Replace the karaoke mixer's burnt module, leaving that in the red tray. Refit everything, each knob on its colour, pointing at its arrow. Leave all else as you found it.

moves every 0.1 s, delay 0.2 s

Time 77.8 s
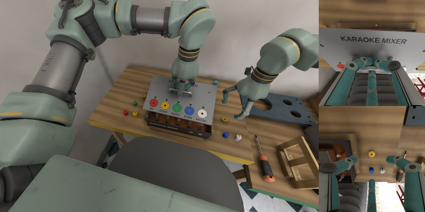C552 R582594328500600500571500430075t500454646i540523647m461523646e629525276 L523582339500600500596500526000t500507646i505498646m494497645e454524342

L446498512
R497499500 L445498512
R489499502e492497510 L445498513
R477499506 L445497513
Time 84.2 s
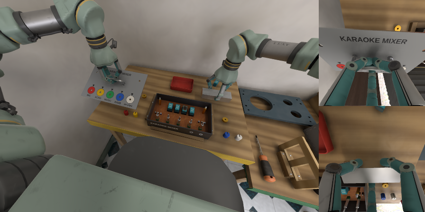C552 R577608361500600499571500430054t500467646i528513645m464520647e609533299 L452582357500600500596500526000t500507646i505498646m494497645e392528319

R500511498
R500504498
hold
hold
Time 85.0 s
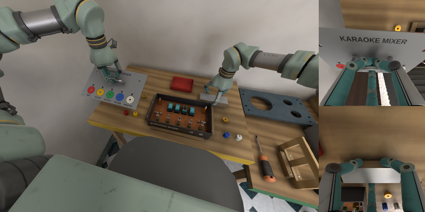C552 R577616361500600500571500430054t500467646i528514645m464520647e609539300 L452582357500600500596500526000t500507646i505498646m494497645e392528319

R500498498t500497500i503503500m496502500
R500497498t500491500i509507500m493504500
R500489498t500490501i510509501m492505500
R499478497t500497501i503505501m496503500
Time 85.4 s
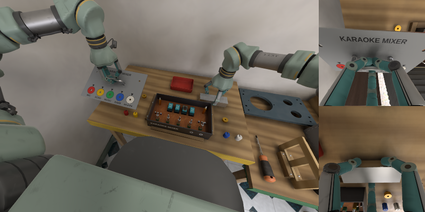C552 R577616361500600500571500430060t500463646i531515645m463521647e609539300 L452582357500600500596500526000t500507646i505498646m494497645e392528319

R494464495t500503500i498500500
R487455492i496498500m504498500
R472459486m506497500
R459469481t500501500m506497500
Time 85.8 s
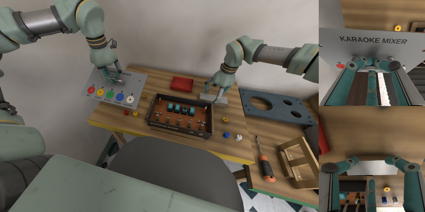C552 R576608361500600500571500430071t500459646i536520646m459524647e609536300 L452582357500600500596500526000t500507646i505498646m494497645e392528319

R450484476
R447492475
R445498474
R446500475
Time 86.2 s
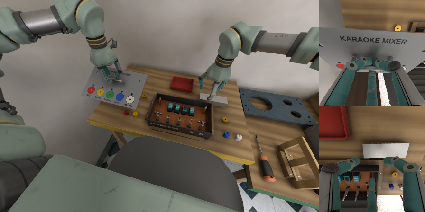C552 R562599354500600500571500430064t500460646i534519646m465521647e607528300 L452582357500600500596500526000t500507646i505498646m494497645e392528320

R448502476
R453506478
R467512483
R481517490i500501501
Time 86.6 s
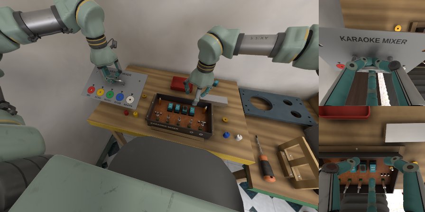C552 R543599346500600500571500430064t500460646i534519646m465520647e600527304 L452582357500600500596500526000t500507646i505498646m494497645e393528320

R494514495
hold
hold
hold
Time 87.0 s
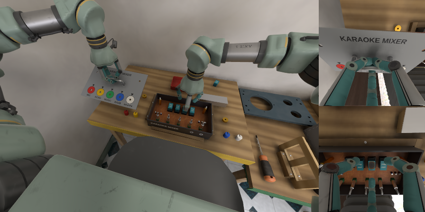C552 R536604343500600500571500430064t500460646i534520647m465520647e595530307 L452582357500600500596500526000t500507646i505498646m494497645e393528320

hold
R501507499
R501516499t500503501i496497500m504498500
R501524499t500504501i495497500m504497500
R500523499t500504500i495497500m504497500
